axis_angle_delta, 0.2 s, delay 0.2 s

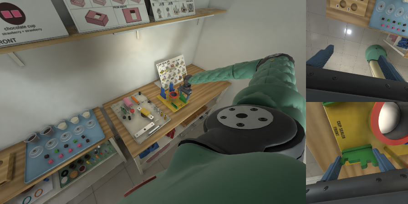R 544 -766 71, -1 1 -100, 100 -1 -1, 75. L 624 634 594, 0 0 -100, 0 -100 0, 110. Base. Head -38 47. Camera 121 -49 830, 54 -42 -73, -61 -79 0

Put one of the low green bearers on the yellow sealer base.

right position: 0.0 -0.1 -0.1; rotation: -0.66 -0.75 0.03 0.4; gripper: 6.5
left position: 0.1 0.0 0.0
base: 0.0 0.0 0.0
head: 0.1 0.0
